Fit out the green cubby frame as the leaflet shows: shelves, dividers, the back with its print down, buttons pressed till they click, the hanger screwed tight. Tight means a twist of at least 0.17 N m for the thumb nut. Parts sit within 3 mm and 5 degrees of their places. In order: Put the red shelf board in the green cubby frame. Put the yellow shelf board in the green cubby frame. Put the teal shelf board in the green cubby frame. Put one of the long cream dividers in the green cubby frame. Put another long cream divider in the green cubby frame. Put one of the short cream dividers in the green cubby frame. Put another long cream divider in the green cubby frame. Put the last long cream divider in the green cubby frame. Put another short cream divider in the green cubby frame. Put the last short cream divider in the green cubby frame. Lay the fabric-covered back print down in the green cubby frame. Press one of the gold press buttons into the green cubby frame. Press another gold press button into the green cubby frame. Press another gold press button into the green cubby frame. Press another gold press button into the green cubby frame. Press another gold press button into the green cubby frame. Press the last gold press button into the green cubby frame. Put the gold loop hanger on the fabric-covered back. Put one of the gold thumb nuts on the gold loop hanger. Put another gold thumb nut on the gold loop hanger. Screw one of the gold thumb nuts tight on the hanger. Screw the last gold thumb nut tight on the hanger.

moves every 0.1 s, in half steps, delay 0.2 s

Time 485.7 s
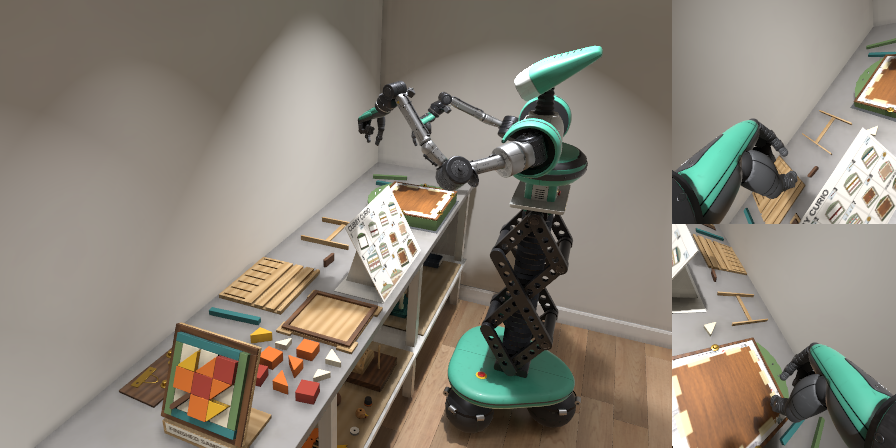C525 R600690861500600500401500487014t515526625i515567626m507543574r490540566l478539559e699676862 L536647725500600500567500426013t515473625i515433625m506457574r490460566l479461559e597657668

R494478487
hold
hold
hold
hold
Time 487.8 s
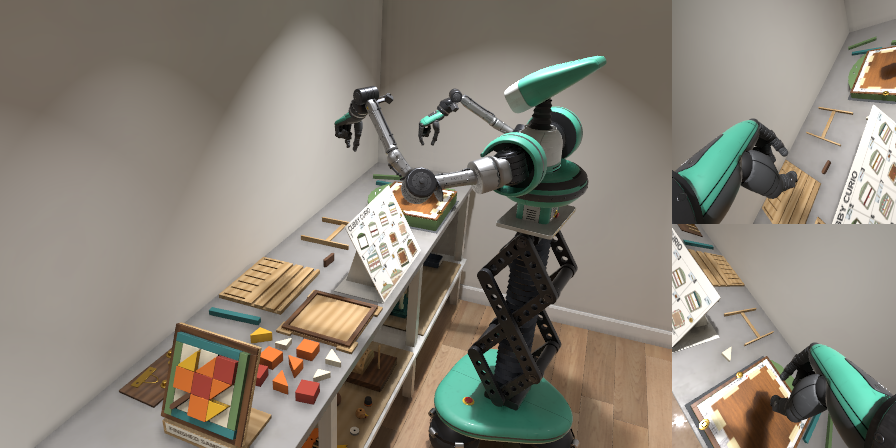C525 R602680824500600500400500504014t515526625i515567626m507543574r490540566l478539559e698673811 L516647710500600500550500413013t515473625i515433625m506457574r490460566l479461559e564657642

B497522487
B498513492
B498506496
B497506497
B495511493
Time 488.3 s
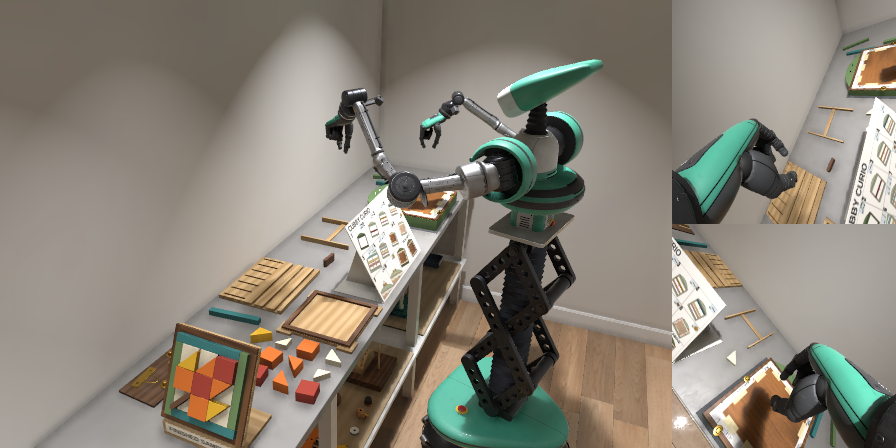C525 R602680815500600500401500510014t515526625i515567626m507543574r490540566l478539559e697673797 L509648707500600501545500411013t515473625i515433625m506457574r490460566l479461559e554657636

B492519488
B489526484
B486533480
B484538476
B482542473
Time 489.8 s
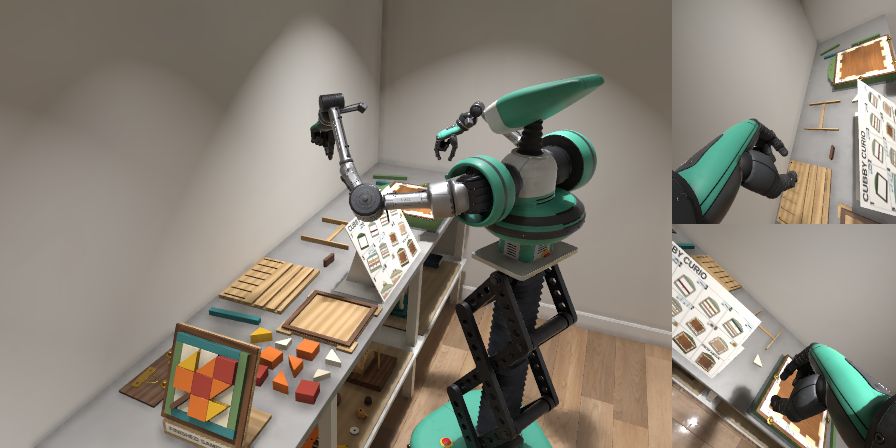C525 R612680775500600500405500532014t515526625i515567626m507543574r490540566l478539559e700673735 L497647690500600500524500403013t515473625i515433625m506457574r490460566l479461559e524657611

B494514491
B497507496
B497505497
B494507494
B489513490
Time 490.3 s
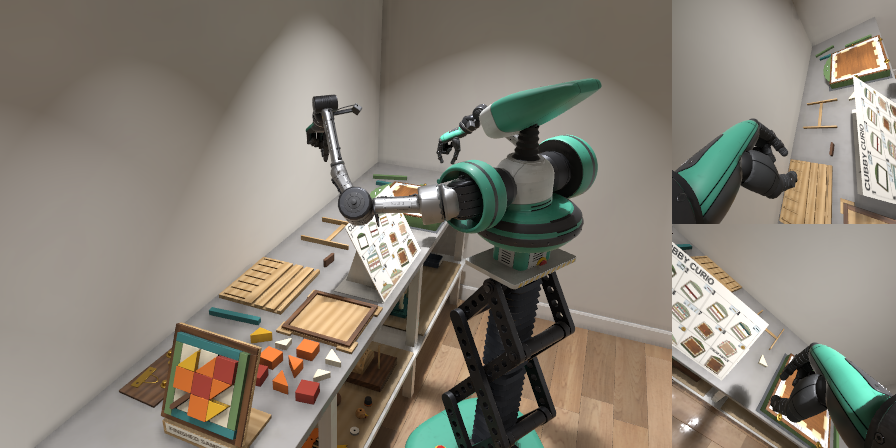C525 R612680766500600500407500536014t515526625i515567626m507543574r490540566l478539559e699673724 L494647686500600501520501402013t515473625i515433625m506457574r490460566l479461559e518657607

L499498490500500500500 B484519485
B480526481
R496494491 B476531477
B473535474
B470538471
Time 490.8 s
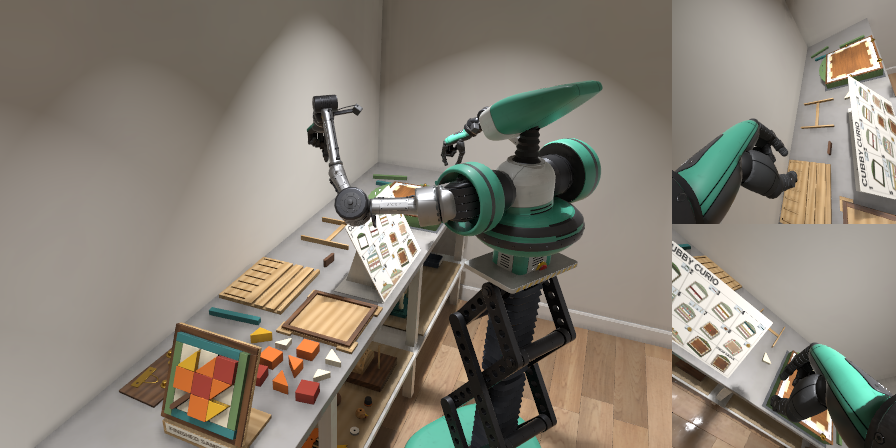C525 R616680759500600500408500540014t515526625i515567626m507543574r490540566l478539559e700673712 L495647684500600500516500401013t515473625i515433625m506457574r490460566l479461559e514657603

B469540470
B468541469
B468541469
B468541470
B470539472
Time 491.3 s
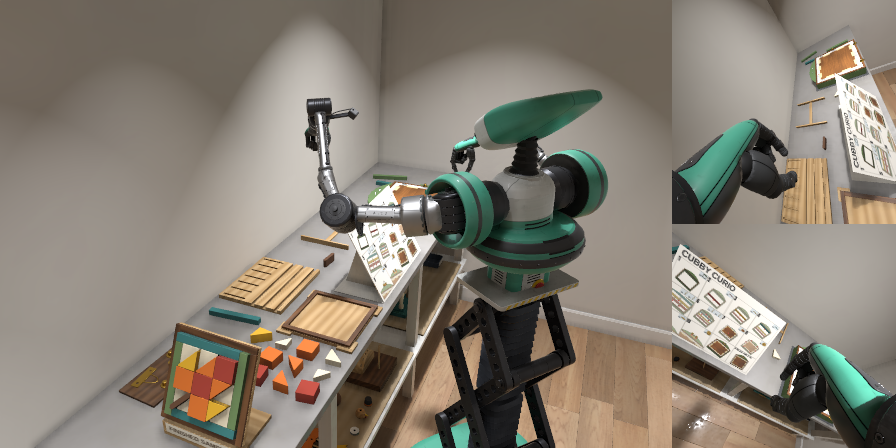C525 R621680737500600500413500549014t515526625i515567626m507543574r490540566l478539559e700673682 L493647675500600500506500400013t515473625i515433625m506457574r490460566l479461559e505657592

L499500502 B473535473
B476531476
B479526480
B484520485
B489514490
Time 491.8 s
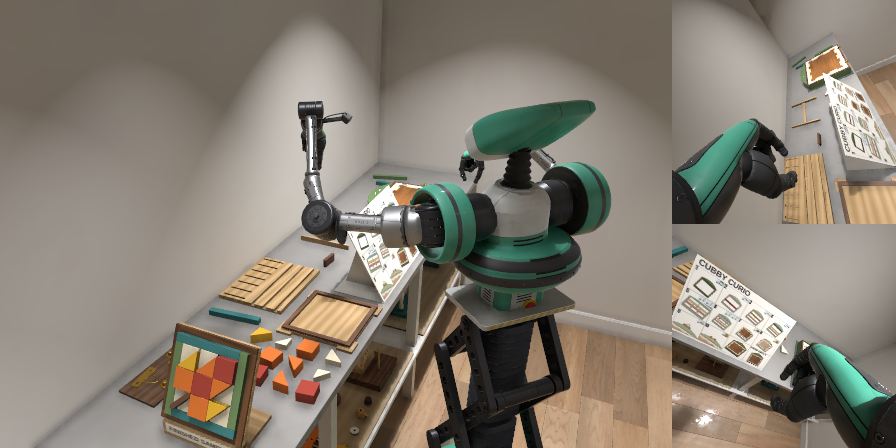C525 R624679715500600500418500557014t515526625i515567626m507543574r490540566l478539559e698673653 L490647666500600500496500400013t515473625i515433625m506457574r490460566l479461559e494657583

B494508495
hold
hold
hold
hold
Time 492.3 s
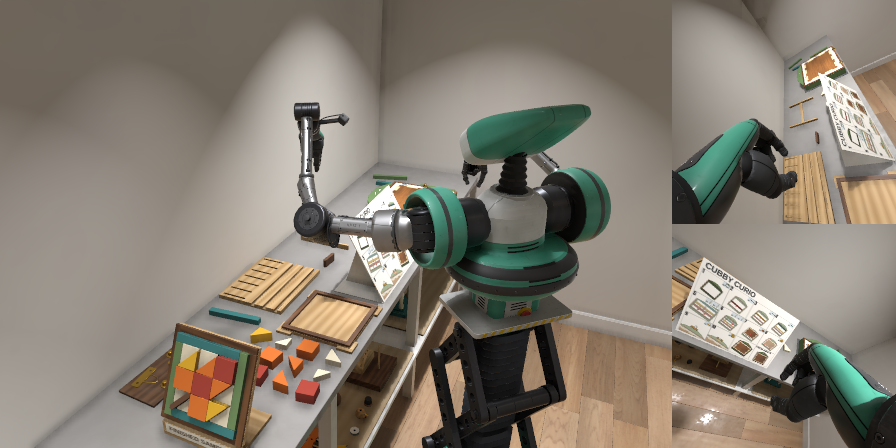C525 R624680708500600500420500560014t515526625i515567626m507543574r490540566l478539559e696673644 L489647663500600500493500400013t515473625i515433625m506457574r490460566l479461559e491657580

hold
hold
hold
hold
hold
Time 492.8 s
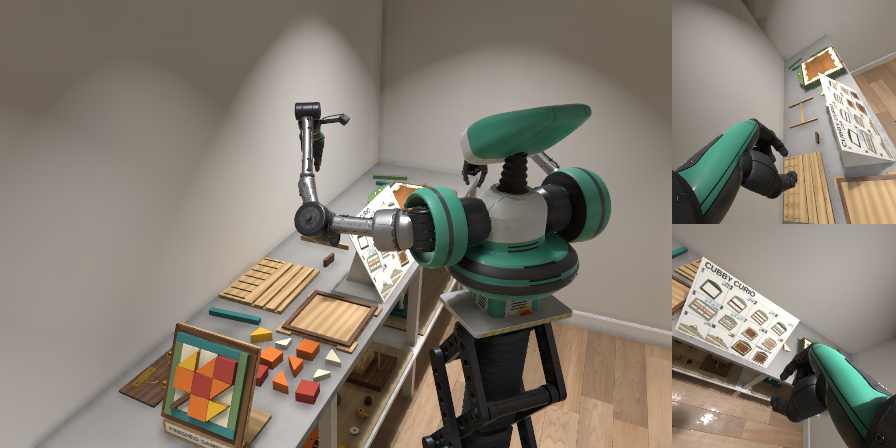C525 R625680708500600500420500560014t515526625i515567626m507543574r490540566l478539559e696673644 L489647663500600500493500400013t515473625i515433625m506457574r490460566l479461559e491657580

R500502500 L500502500
R500510500e497514501 L500510500e501514504
R500522500e497528501 L500522500e502528507
R500536500e497542503 L500536500e501542509
R499542502e499548504 L499542502e499548508
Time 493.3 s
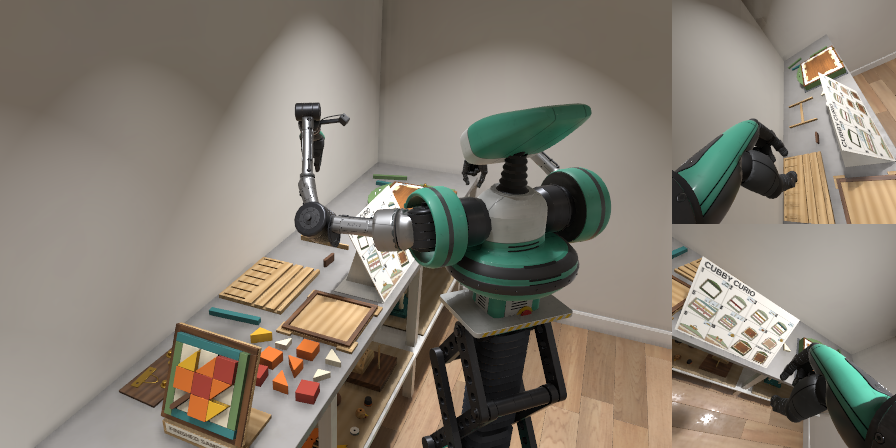C525 R625680709500600500420500560014t515526625i515567626m507543574r490540566l478539559e696674644 L489648663500600500493500400013t515473625i515433625m506457574r490460566l479461559e491658580

R500552500e499554504 L499552502e498556506
R500556500e499556502 L500558500e499558504
R500546500e499548504 L500548500e498550506
R500540500e500544506 L500540500e498544506
R500540500498500499500e500544506 L500540500498500499500e496544507
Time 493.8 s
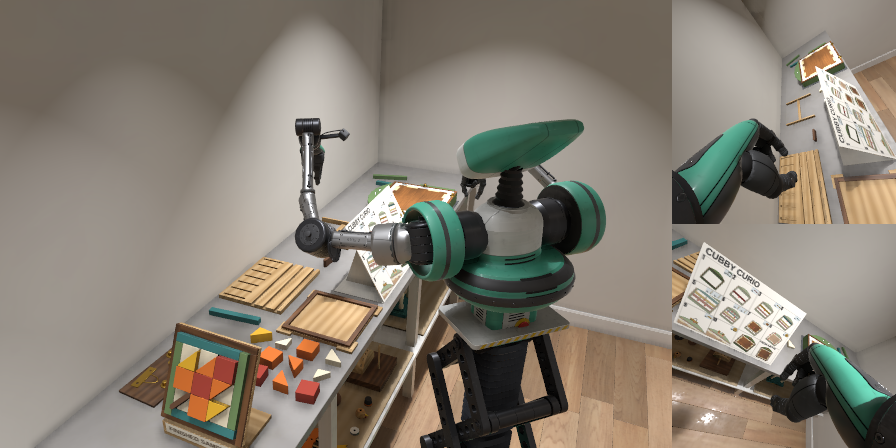C525 R625693709500600500420500560014t515526625i515567626m507543574r490540566l478539559e696686644 L489660664500600500493500400013t515473625i515433625m506457574r490460566l479461559e490671581

R500542500e500546506 L500542500e496546507
R500544500e500548506 L500542500e496548507
R500542500e502548507 L500540500e496550507
R500544500e502550507 L500544500e495552509
R500544500e502552507 L500546500e495554509
